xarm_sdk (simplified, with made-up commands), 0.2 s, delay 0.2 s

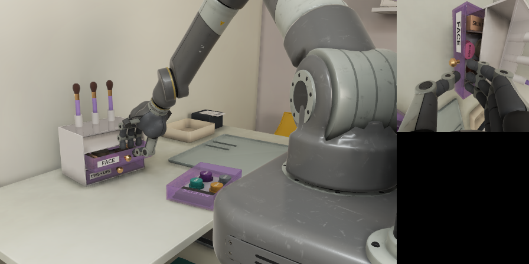R 746 -263 112, 62 -5 -78, 77 -11 63, 12, tips 0 -17 175, 30 17 178, 0 17 178, -30 17 177. Base. Camera -69 484 460, 58 -77 -26, -79 -61 1
arm.set_servo_cartesian([745.7, -262.6, 111.8, 141.3, -1.5, 83.3])
arm.set_gripper_position(64)
arm.move_thumb(0.0, -17.5, 175.2)
arm.move_index(30.3, 17.2, 177.6)
arm.move_middle(0.0, 17.3, 178.2)
arm.move_ring(-30.3, 16.6, 177.5)
base.move(0.0, 0.0, 0.0)

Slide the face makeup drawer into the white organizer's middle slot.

arm.set_servo_cartesian([706.6, -258.9, 115.4, 146.3, -0.2, 83.2])
arm.set_gripper_position(0)
arm.move_thumb(0.0, -9.4, 173.7)
arm.move_index(30.3, 11.5, 177.5)
arm.move_middle(0.0, 10.3, 177.3)
arm.move_ring(-30.3, 11.2, 177.3)
base.move(0.2, 0.0, 0.0)
